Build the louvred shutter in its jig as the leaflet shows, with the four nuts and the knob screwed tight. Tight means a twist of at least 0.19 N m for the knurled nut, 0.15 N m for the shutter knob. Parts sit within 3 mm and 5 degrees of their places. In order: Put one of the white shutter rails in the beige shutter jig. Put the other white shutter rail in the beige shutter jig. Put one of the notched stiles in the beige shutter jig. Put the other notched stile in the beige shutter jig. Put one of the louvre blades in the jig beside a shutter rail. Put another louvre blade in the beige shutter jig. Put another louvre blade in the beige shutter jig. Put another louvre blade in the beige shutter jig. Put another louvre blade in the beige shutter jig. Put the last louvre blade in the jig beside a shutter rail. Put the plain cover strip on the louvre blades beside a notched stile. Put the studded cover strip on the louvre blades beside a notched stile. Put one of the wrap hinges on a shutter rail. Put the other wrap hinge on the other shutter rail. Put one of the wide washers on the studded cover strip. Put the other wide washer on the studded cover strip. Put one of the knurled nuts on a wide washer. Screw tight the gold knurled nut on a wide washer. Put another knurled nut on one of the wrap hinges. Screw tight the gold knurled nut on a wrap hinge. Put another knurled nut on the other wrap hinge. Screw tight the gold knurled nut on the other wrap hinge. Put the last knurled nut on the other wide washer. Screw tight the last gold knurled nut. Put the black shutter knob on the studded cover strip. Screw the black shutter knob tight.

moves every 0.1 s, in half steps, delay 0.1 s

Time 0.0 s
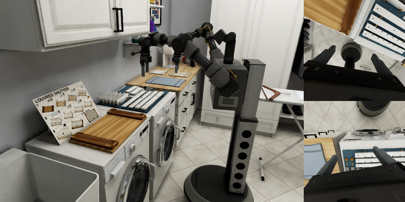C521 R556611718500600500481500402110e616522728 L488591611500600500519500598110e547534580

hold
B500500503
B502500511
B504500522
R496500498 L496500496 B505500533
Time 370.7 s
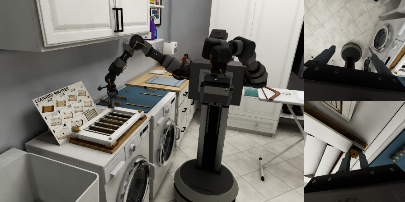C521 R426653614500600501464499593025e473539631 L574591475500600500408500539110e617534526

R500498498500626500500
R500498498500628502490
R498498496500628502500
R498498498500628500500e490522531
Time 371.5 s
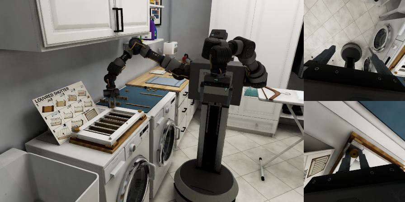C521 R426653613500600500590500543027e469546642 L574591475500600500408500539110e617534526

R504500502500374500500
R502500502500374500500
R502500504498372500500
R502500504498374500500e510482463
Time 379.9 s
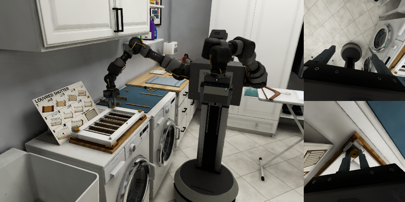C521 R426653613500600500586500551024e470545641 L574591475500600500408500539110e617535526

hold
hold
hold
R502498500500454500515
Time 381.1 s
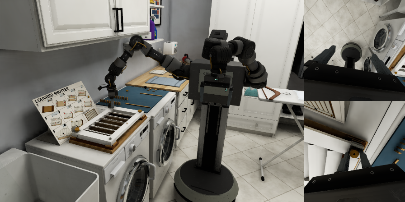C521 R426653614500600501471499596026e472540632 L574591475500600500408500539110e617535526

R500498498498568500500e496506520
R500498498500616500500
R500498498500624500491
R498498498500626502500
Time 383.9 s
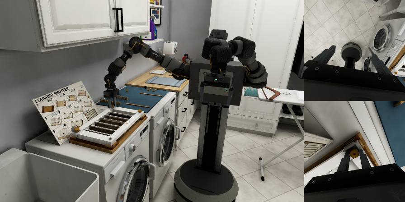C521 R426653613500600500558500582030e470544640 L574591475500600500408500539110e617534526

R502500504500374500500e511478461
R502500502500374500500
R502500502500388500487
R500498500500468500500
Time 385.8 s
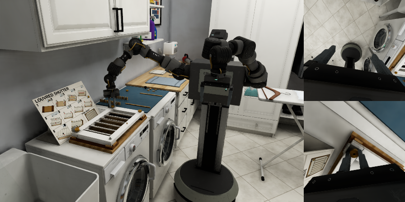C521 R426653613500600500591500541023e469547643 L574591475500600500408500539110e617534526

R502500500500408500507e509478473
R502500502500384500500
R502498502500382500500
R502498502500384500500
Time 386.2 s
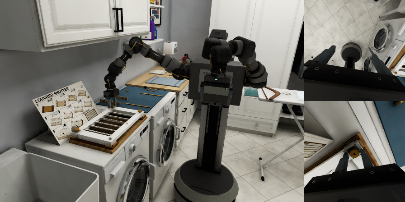C521 R426654613500600500559500581032e470544639 L574591475500600500408500539110e617534526

R502498502500382500500
R502500504500382500500e508484463
R500500502500398500487
R500500500500478500500
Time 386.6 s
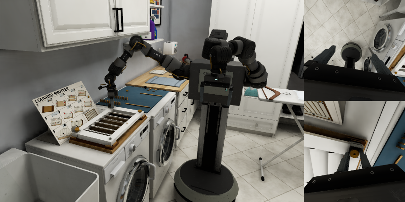C521 R426653613500600501481499598030e472540632 L574590475500600500408500539110e617534526

R500500498498568500500
R500500498500616500500
R500500498500626500500e492516533
R500500498500628502490
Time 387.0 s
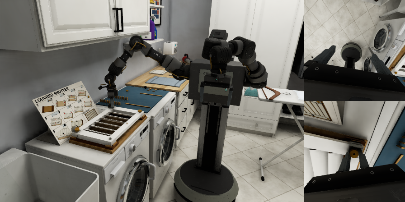C521 R426653613500600500504500600025e472541634 L574591475500600500408500539110e617534526

R498500498500628502500
R498500498500626500500
R498498498498610500514
R500498498498526500505
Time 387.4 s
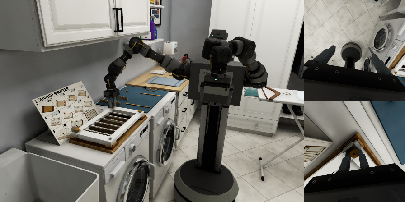C521 R426654613500600501581500559025e470546641 L574591475500600500408500539110e617534526

R502500500500436500500e506484481
R502500500500384500500
R502498502500374500500
R502498502500372500500
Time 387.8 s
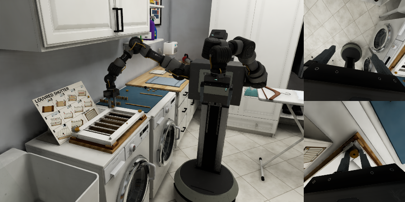C521 R426654613500600501567500574030e470544639 L574591475500600500408500539110e617534526

R502500504500374500500e510478463
R502500502500374500500
R500498502498390500487
R500498500498474500500
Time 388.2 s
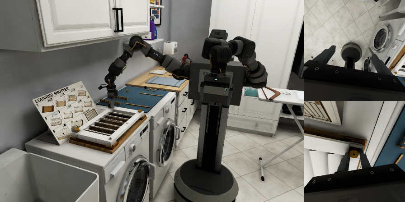C521 R426654614500600501483499599030e472540632 L574590476500600500408500539110e617534526

R500500500500564500500
R500500498500614500500e493512529
R500500498500626500500
R500500498500628500500
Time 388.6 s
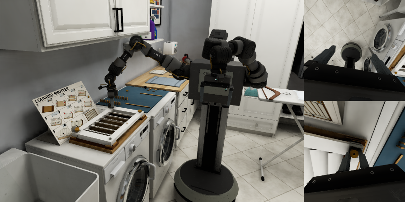C521 R426653613500600500503500600025e472541634 L574591475500600500408500539110e617534526

R500500498500626500500
R498500498500628500500
R498500498500610500515e493520523
R500500498500528500505
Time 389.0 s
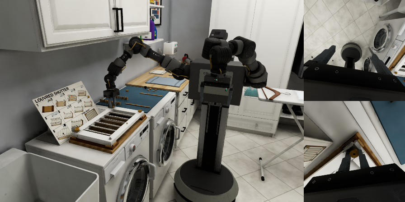C521 R426653613500600500581500559025e470546642 L574591475500600500408500539110e617534526

R502500500500436500500
R502500500500384500500
R502500502500372500500
R502500502500374500500e510476463
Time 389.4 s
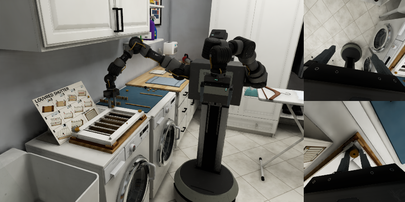C521 R426654613500600500566500575030e470544640 L574591475500600500408500539110e617534526

R502500502500372500500
R502498502500374500500
R500498502498390500487
R500498500498470500500
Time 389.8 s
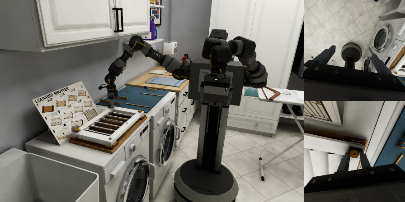C521 R426654613500600501483499599030e472540632 L574591475500600500408500539110e617534526

R500500500500558500500
R500500498500606500500e495512528
R500500498500618500500
R500500498500620500500
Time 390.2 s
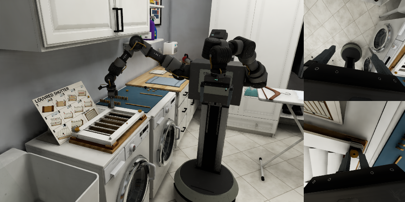C521 R426653613500600500499500600025e472541634 L574591475500600500408500539110e617534526

R500500498500618500491
R498500498500618500500e491520529
R498500498500612500500
R500500498500572500500
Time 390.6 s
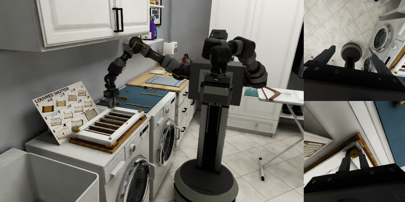C521 R426653613500600500574500568025e470545641 L574590475500600500408500539110e617534526

R500500498500530500500
hold
hold
R500500502500460500515
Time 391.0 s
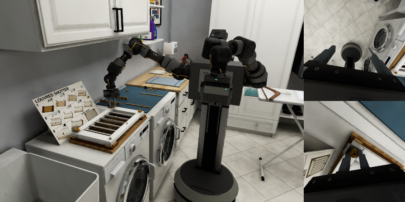C521 R426653613500600500591500540025e469547643 L574591475500600500408500539110e617534526

R498500504500420500505
R498500504500398500500
R500500500500398500500e510480469
R502500500500400500500
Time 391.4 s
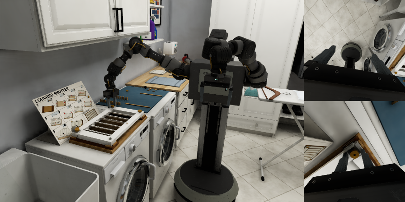C521 R425654613500600500565500576033e470545640 L574591475500600500408500539110e617534526

R502498500500400500500
R500498500500398500500
R500500500500414500483
R500500500500488500500
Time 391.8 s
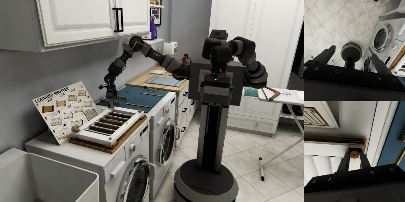C521 R425654613500600501499499600030e472541633 L574591475500600500408500539110e617534526

R502500500498570500500e496506520
R502500500498616500500
R502500500500626500500
R500500500500628500500
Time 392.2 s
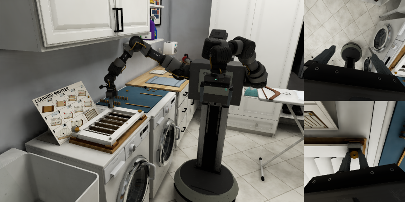C521 R425654613500600500525500597023e471542636 L574591475500600500408500539110e617534526

R500500500500610500515
R500500500500526500507
R500500500500436500500
R502500498500386500500e510476463
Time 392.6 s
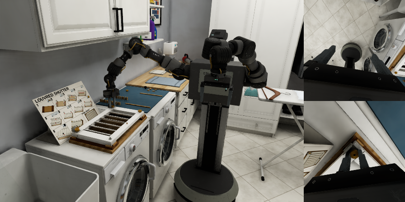C521 R425654613500600500578500562030e470546642 L574591476500600500408500539110e617534526

R502500498500374500500
R500498500500374500500
R500498502500390500483
R500498500500472500500
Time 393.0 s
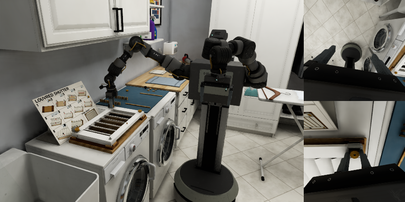C521 R425654613500600501506499600030e471542634 L574591475500600500408500539110e617534526

R502500500500562500500
R502500500498616500500e494514536
R502500500498628502500
R500500500500628500500
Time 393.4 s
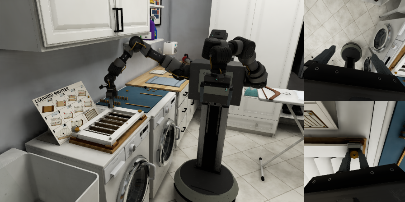C521 R425654613500600500525500597024e471542636 L574591475500600500408500539110e617534526

R500500500500610500514
R500500500500534500507
R500500500500448500500
R500500500500398500500
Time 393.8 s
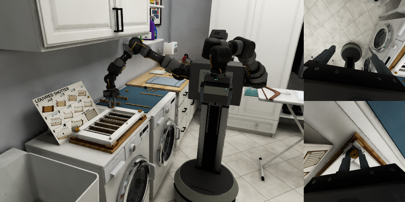C521 R425654613500600500579500561032e470546641 L574590476500600500408500539110e617534526

R502498498500388500500e508478465
R502498500500388500500
R500498500500402500483
R500500500500476500500
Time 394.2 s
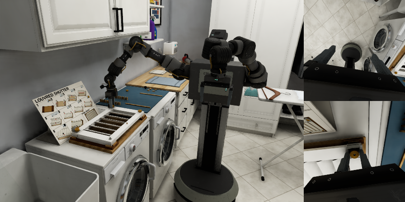C521 R425654613500600501516499599030e471542635 L574591475500600500408500539110e617534526

R500500500500556500500
R500500500500604500500
R500500500500606500500e495514530
R500500500500570500500
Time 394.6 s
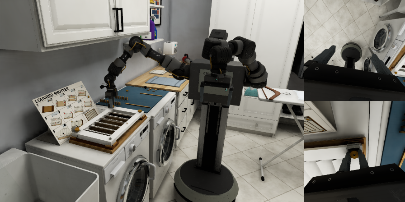C521 R425654613500600501534499594023e471543637 L574591475500600500408500539110e617534526

R500500500500530500500
hold
hold
hold
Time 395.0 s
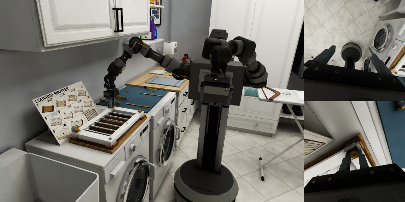C521 R425654613500600501562499579023e470544639 L574591475500600500408500539110e617534526

hold
hold
R498500498
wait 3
R500500498500528500500
R500500498500552502500
R500500498500544500500
R500500498500520500500
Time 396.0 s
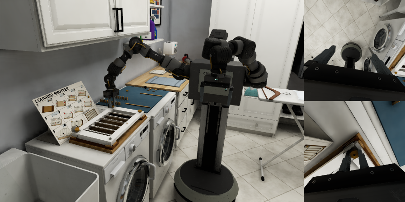C521 R425654613500600501574500567023e470545641 L574591475500600500408500539110e617534526

hold
hold
R500500498500454500515
R500500498500410500507
